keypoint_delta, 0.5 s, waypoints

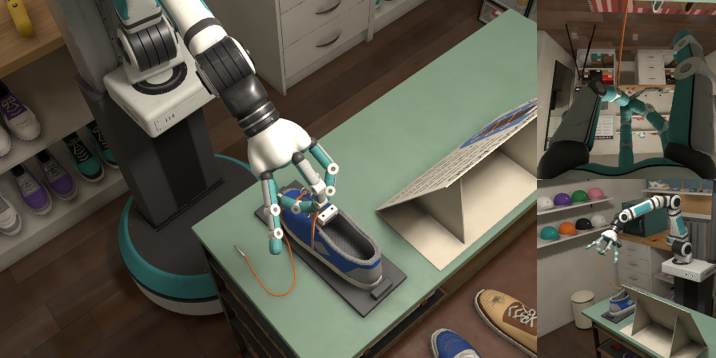R 11 753 476, 49 67 -56, 79 -61 -4, 2, tips 0 -8 134, 94 -30 143, 7 8 134, -6 7 134, -98 -32 141. Base. Camera 1114, -7 81 58, 100 8 0

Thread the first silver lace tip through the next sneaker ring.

R500500501503497498496503499t500505496i500500500m496495496r503497497l496499497 B500500500
